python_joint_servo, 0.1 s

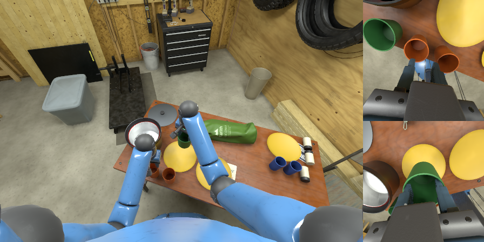R joints -24 20 98 0 -113 54, 512 -20 239, 7 3 -100, -49 -87 -7, 48. L joints -13 -5 115 0 -110 8, 390 142 163, 1 0 -100, -9 -100 0, 35. Torso joints 784. Base. Head 0 54. Camera 102 -1 928, 59 0 -81, 0 -100 0
right.servo_j([-0.426, 0.350, 1.704, 0.001, -1.974, 0.945])
right.gripper.move(0.048)
left.servo_j([-0.232, -0.079, 2.005, -0.003, -1.922, 0.138])
left.gripper.move(0.035)
torso.move(0.784)
base.move(0.000, 0.000, 0.000)
head.move(0.000, 0.942)

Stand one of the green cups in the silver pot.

right.servo_j([-0.429, 0.348, 1.709, -0.001, -1.978, 0.948])
right.gripper.move(0.051)
left.servo_j([-0.230, -0.083, 2.011, -0.002, -1.923, 0.137])
base.move(0.029, 0.002, 0.107)
